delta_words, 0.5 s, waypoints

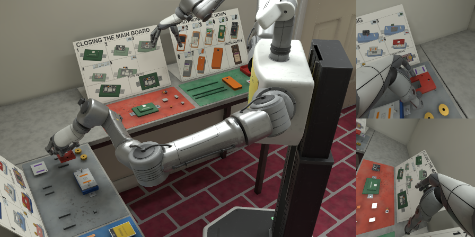R -41 856 1782, 0 100 0, -100 0 9, 104, tips 9 -10 133, 25 112 135, 7 113 135, -11 113 131. L -415 1020 1220, -18 94 30, 84 -2 54, 30, tips 14 -18 124, 18 -80 124, 7 -49 68, -11 -46 60. Base. Camera 1096, 1 58 81, 100 -1 0

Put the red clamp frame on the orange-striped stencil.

R right 1 near 1 tipaway 0t500500500 L right 79 up 7 near 79 tipaway 2 cw 2 tipright 1 close 15t503479494i503521493m500501501r500501501 B500500500
